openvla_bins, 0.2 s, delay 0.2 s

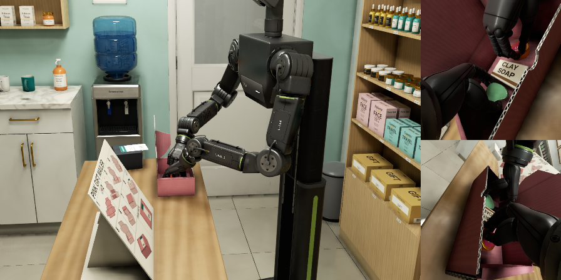R -130 131 1906, -17 94 28, -25 24 -94, 6, tips 12 33 103, 20 51 105, 5 51 105, -8 34 55, -18 33 50. L -132 175 1814, -1 94 33, 94 12 -31, 42, tips 10 -10 105, 20 -64 105, 5 -66 105, -8 -36 47, -18 -35 43. Base. Camera 768, 1 -95 -32

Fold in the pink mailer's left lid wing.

128 128 128 128 128 128 124 128 127 128 128 128 128 128 128 128 128 128 128 128 128 128 128 128 128 128 128 128 153 128 130 128 128 127 128 128 126 128 128 128 128 128 128 128 128 128 128
